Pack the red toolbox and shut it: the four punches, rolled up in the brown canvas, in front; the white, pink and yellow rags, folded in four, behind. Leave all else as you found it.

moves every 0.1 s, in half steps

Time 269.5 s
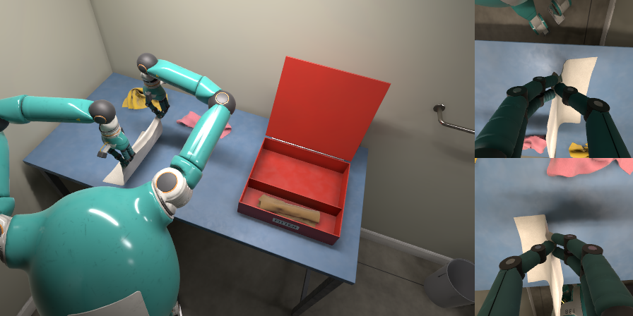C553 R434719471503600499594497466000t500492645i512505647m488504646e497671437 L412719409504600499406504534000t500509645i512498647m488496646e335658398

R522548489e526508489 L520550488500502500500
R508552493498500495500 L505552491497502496500
R488552501498500492500 L487550500496500491500
R466546509495500488500 L466544509496500486500
R455534517494500486500 L455534517495500484500
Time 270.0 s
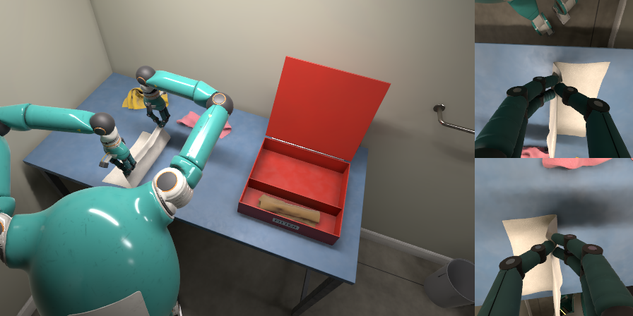C553 R432732470510599496593489466000t500492645i512505647m488504646e495675439 L409731409511599496407511534000t500509645i512498647m488496646e331666400

R452532518495500484500 L452532518494500486500
R452534518497500485500 L452536518494500486500
R455538517496500486500 L455538517494500486500
R458540516496500486500 L458540516494500486500
R458542514497500485500 L460542515494500486500
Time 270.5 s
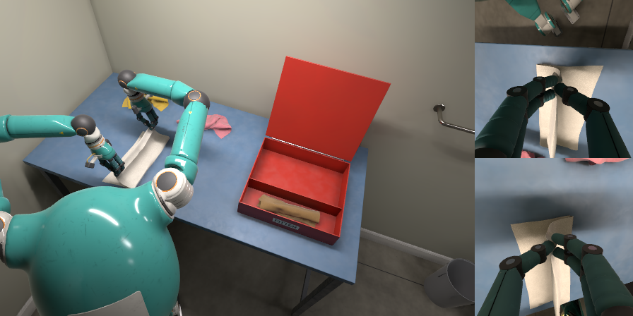C553 R420742475524597491591474467000t500492645i512505647m488504646e474680447 L397742413524597491409526533000t500509645i512498647m488496646e313678397

R460544515497500485500 L461542513496500486500
R461546513496500486500 L461544513496500486500
R464546512496500486500 L465546515494500486500
R469544511496500486500 L470544514494500486500
R475542509496500486500 L475540509496500486500
